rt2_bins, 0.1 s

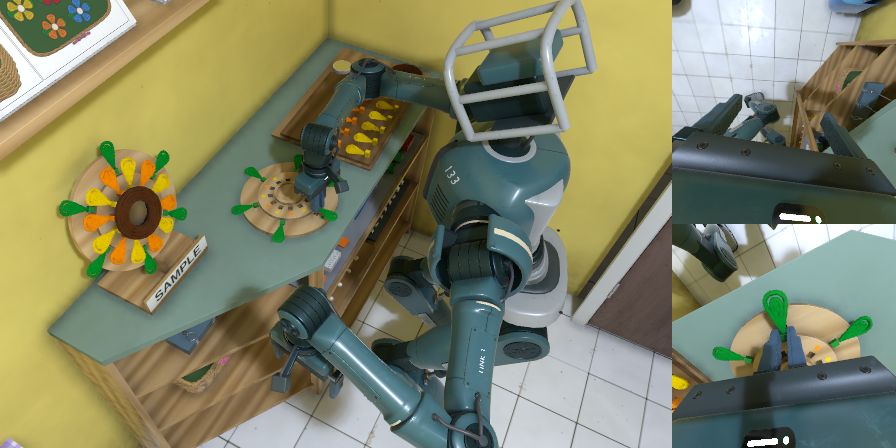R 404 -2 847, 0 1 -100, 42 91 1, 10. L 309 445 935, 0 -1 -100, 91 -40 0, 110. Base. Camera 192 827 1840, 12 -61 -78, -97 -23 3

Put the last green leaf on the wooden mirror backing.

0 128 128 126 128 128 128 255 128 128 128 128 128 128 0 128 128 128
